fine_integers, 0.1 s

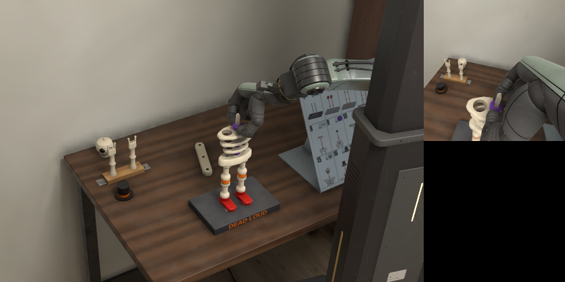R 151 303 244, -4 41 -91, 100 9 0, 8, tips 22 36 129, 24 74 131, 8 52 82, -13 50 72. Base. Camera -1129 776 1216, 76 -25 -60, -28 -96 3
15101,30324,24384,-18859,-20683,-4050,817,2244,3570,12906,2376,7352,13069,794,5241,8152,-1321,4975,7225,0,0,0

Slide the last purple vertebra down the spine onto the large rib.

15107,30305,24396,-18862,-20686,-4037,531,2253,3741,12835,2382,7038,12937,797,5237,8104,-1316,4970,7150,18,-2,3
